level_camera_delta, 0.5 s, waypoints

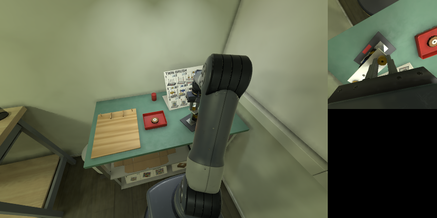R 189 558 547, 0 100 0, -99 0 -11, 26. Base. Head -16 46. Camera 1543, 0 72 69, 100 0 0

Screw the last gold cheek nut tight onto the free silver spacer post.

R500500500500500500515 B500500500 E499500
